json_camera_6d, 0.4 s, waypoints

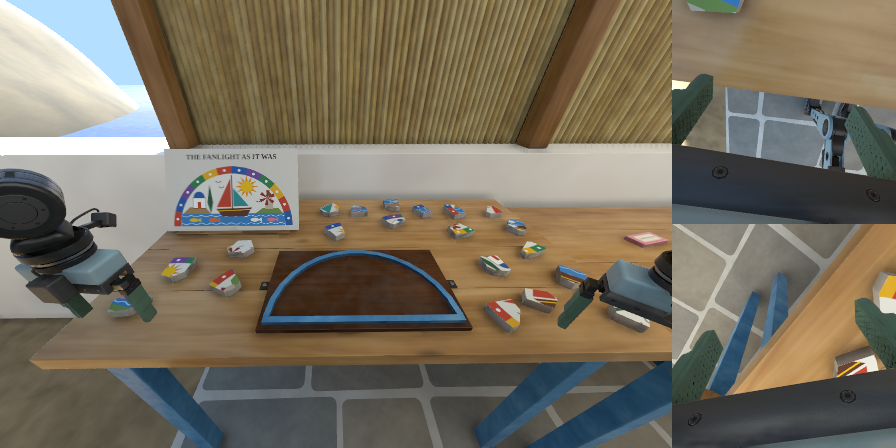R 422 178 335, 0 84 55, -76 -36 55, 110. L -379 148 383, 0 84 55, 100 4 -6, 110. Base. Camera 426, 0 -84 -55
{"right": {"position": [0.422, 0.178, 0.335], "rotation": [-0.652, 0.413, -0.636, -0.758, -0.355, 0.547], "gripper": 0.110}, "left": {"position": [-0.379, 0.148, 0.383], "rotation": [0.069, -0.548, 0.834, 0.998, 0.038, -0.058], "gripper": 0.110}, "base": [0.000, 0.000, 0.000]}

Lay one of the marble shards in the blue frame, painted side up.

{"right": {"position": [0.422, 0.178, 0.335], "rotation": [-0.652, 0.413, -0.636, -0.758, -0.355, 0.546], "gripper": 0.110}, "left": {"position": [-0.378, 0.148, 0.383], "rotation": [0.069, -0.548, 0.834, 0.998, 0.038, -0.058], "gripper": 0.110}, "base": [0.013, -0.013, 0.017]}
